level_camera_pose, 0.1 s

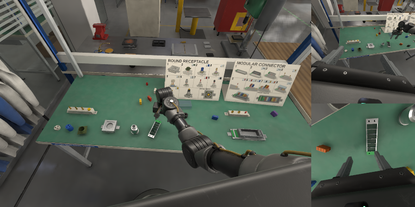R 42 732 454, -1 100 -6, -98 1 22, 65. L -547 355 81, 26 49 83, 92 13 -36, 110. Base. Head -11 52. Camera 829, 0 79 62, 100 0 0
R510683364499600494402501522065 L363589270526549583592513464110 B500500500 E500500

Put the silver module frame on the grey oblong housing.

R501686359499600497406500535065
